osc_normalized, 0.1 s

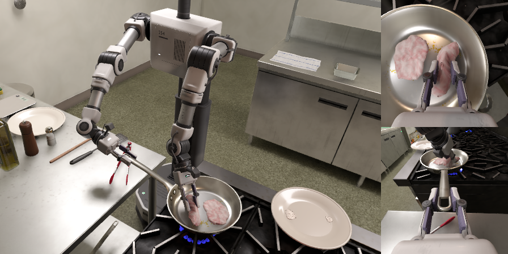R 637 181 128, -11 95 -30, 99 12 0, 26. L 638 477 68, 30 55 -78, 87 -50 -1, 26. Camera 1325 843 917, -72 -42 -55, -55 83 8

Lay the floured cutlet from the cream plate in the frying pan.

[0.000, 0.000, 0.000, 0.000, 0.000, 0.000, 0.66, 0.001, -0.002, -0.025, 0.000, 0.000, 0.000, 0.48]
